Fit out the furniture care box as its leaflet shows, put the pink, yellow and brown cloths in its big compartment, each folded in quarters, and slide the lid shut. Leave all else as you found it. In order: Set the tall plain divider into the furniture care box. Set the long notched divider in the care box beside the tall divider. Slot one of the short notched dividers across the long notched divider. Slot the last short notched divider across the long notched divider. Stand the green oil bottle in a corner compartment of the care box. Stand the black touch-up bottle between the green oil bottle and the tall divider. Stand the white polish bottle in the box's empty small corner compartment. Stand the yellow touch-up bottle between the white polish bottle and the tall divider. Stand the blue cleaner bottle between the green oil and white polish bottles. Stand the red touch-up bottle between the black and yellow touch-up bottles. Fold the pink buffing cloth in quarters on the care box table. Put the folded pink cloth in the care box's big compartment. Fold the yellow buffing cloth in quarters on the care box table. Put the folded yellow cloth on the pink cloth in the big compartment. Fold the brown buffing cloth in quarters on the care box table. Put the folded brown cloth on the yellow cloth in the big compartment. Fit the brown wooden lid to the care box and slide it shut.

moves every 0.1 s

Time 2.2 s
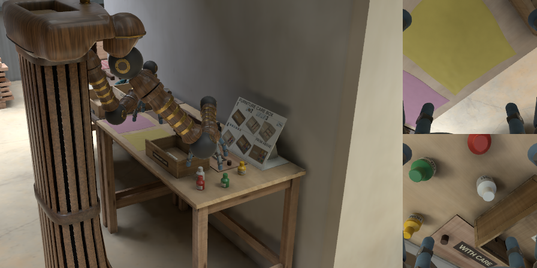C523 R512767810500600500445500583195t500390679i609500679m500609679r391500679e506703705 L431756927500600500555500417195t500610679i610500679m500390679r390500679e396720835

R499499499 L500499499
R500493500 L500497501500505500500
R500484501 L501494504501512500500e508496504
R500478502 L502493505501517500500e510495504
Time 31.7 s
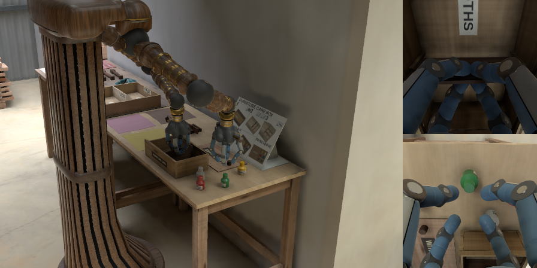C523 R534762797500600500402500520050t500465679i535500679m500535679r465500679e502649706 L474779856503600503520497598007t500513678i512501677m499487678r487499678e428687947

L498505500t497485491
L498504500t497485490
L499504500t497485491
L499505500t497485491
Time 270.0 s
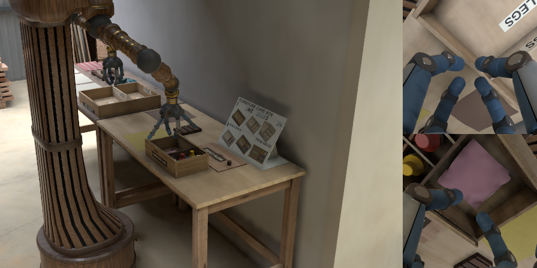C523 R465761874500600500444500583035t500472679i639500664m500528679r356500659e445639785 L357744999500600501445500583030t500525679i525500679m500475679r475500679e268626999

Ri505500496 Lt500546508i581500502m500445507r419500502
Ri505500496 Lt500567501i604500482m500434502r396500482
Ri504500496 Lt500557494i582500474m500440493r418500474
Ri503500497 Lt500536492i543500477r457500477
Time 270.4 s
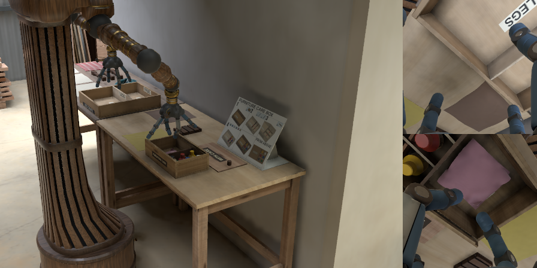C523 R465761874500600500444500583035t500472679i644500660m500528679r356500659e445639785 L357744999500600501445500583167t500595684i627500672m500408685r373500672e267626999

Lt500516494i517500487r481500486
Lt500506498i508500493
hold
Lt500499500
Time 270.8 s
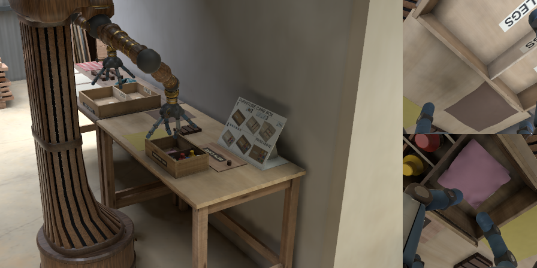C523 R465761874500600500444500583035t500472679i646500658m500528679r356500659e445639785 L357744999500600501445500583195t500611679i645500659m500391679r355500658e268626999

Rt500501499m500498499r498500498 Lt500493500m500503500r499500499
R499499501t500501500m500499500r497500497 L501500498t500488500m500508500
R498499503 L504500495t500488500m500512500
R498498506 L508501492t500491500m500511500
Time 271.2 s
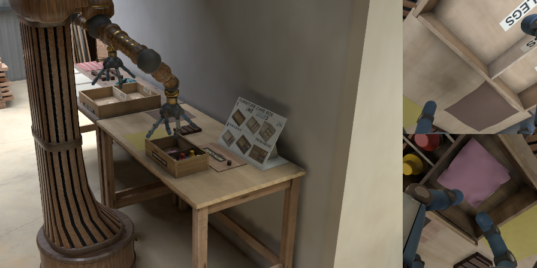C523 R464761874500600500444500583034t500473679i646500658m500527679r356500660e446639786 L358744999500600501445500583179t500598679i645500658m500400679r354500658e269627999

R498498509 L511501489t500494500m500511500
R498497512 L515502485t500496500m500511500
R497497515500501500500 L518502482500501500500t500495500m500511500
R497497516 L519502481t500494500m500511500
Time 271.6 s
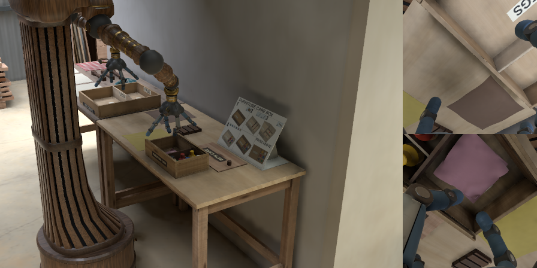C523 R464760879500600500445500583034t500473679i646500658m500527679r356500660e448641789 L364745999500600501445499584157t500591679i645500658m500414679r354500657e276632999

R498497516 L519503481t500492500m500511500
R497498516 L518503481t500492500m500511500
R497498516 L518503481t500492500m500511500
R497498515 L519503481t500492500m500512500
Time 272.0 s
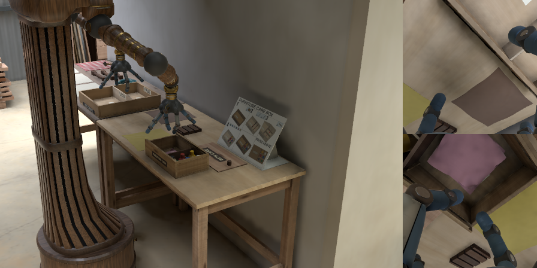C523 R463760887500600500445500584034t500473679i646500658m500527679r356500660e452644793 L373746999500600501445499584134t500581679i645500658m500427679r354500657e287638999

R498498515 L519504481500501500500t500492500m500512500
R498499516501501500500 L519504481t500492500m500512500
R498499516 L519503481t500492500m500512500
R498499516 L518503481t500489500m500513500
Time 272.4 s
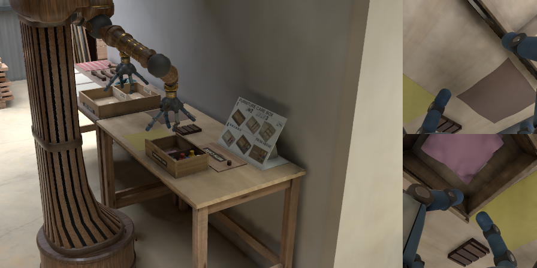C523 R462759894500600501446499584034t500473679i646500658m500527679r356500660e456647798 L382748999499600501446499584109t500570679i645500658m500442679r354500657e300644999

R498500516 L518504481t500488500m500513500
R498500517 L519504481t500488500m500513500
R499500517 L519504481500501499500t500487500m500513500
R499500518500501500500 L519504481t500487500m500513500e530510495
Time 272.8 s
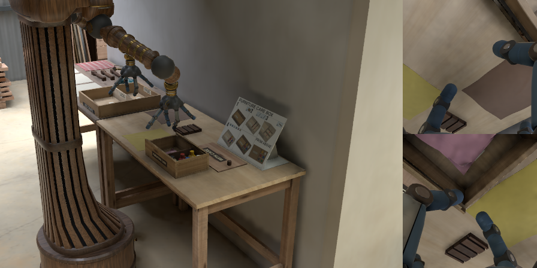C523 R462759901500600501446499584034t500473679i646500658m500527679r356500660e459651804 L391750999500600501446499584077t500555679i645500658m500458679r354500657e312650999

R498501518 L519505480t500487500m500513500
R498501519 L520505481t500487499m500512499
R499501518 L520504481t500487499m500507499
R499501518 L519504480t500487500m500504500
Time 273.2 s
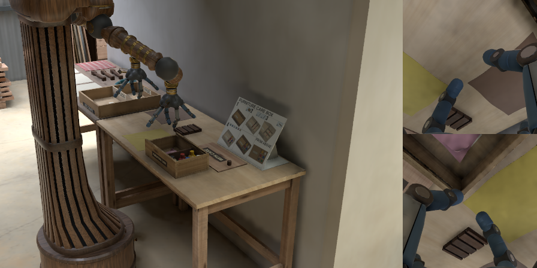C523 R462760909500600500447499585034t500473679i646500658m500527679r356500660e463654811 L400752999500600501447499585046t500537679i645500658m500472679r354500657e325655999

R498501518 L519505481500501500500t500492500m500501500
R499501518500501499500 L519505480t500496498i498500501m500510496r502500502
R499502518 L519505481t500498500i501500499m500501500r500500501
R499502517 L519506481t500497499i501500500m500504498
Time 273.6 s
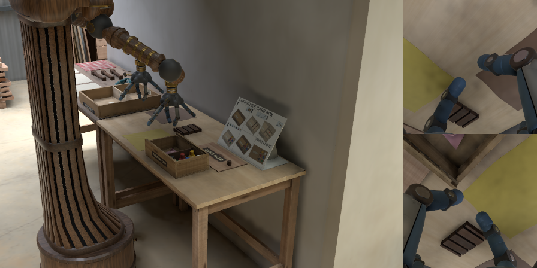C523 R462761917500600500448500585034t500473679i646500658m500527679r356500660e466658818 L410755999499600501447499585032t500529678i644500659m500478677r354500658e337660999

R499502516 L519506482t500491497i496500504m500510495r503500503e526508488
R500502515 L518506482t500500501i499500500m500497501r499500499e525506488
R500503514 L517507481t500501501m500498501r499500499
R499503513 L517507482500501499500t500503502i505500496m500492504r498500498
